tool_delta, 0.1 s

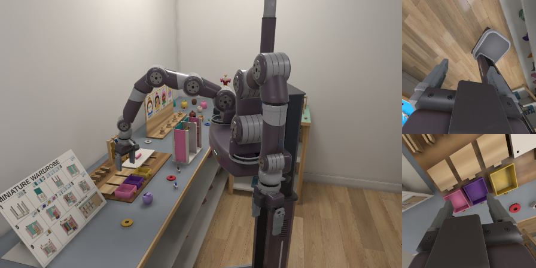R -378 730 1387, -8 100 5, 52 0 85, 81. L 209 661 849, 0 100 1, -48 -1 88, 94. Base. Camera 867, 0 38 93, 100 1 0

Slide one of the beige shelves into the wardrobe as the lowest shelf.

R509459532503502483500 L500500500 B500500500
